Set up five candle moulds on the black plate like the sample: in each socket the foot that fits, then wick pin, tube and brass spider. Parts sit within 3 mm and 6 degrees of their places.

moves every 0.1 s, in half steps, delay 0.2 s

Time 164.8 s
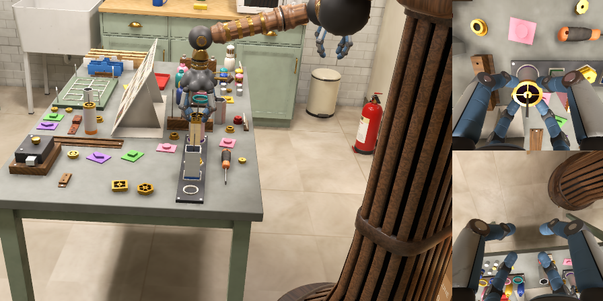C528 R612635727500600500422500438069t500455679i544500679m500544679r456500679e715578731 L486682664500600500571500429051t500536678i535500678m500465678r464500678e585581665

L500474498t500502500i502500500m500499500r499500500
L499450496t500502500i502500500m500498500r498500500
L494422489500496502500t500503500i504500500m500497500r497500500e503456508
L489406479500492500500t500503500i504500500m500496500r496500500
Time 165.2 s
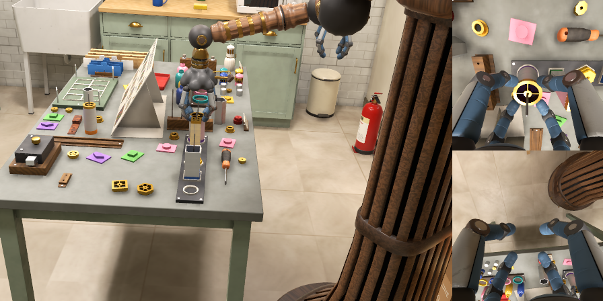C528 R612635727500600500422500438069t500455679i544500679m500544679r456500679e715578731 L486676664500600500571500429056t500538678i538500678m500463678r462500678e586579666

L476414463500486500500t500503500m500496500r496500500
L461438443500478500500i502500500
L448470425500470498500t500501501m500498501e436486506
L441496416500466498500t500501501e424496503
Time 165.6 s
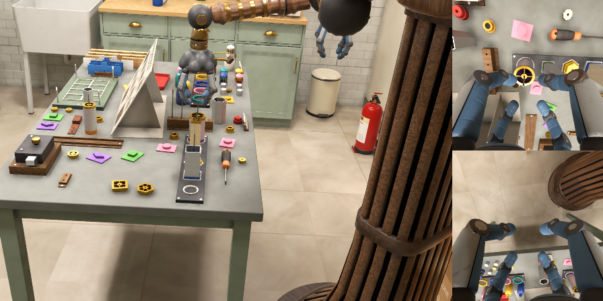C528 R612635727500600500422500438069t500455679i544500679m500544679r456500679e715578732 L481659657499600500578501437064t500542678i542500678m500458678r458500679e583569667

L438518414500464500500e423512500
L440530414500464500500e422522496
L445538415500466500500e422528492
L445542415500466500500e417532486
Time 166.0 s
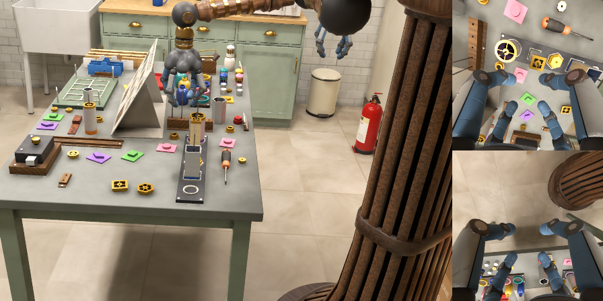C528 R612635727500600500422500438069t500455679i544500679m500544679r456500679e715578731 L470661641500600500590500457066t500543679i542500678m500457679r457500679e566570667

L443546418500466502500e416530482
L443546418500466502500e418532478
L445546417500466500500e421532475
L445546417500468500500e417528470
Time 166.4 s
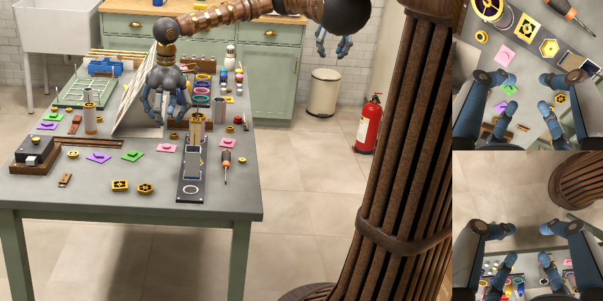C528 R612635727500600500422500438069t500455679i544500679m500544679r456500679e715578731 L458670623500600500598500482066t500543679i542500678m500457679r457500679e547577663

L443546418500468502500e420532466
L445548419500466502500e421532461
L447548419500466502500e420532455
L445550419500468502500e422530451
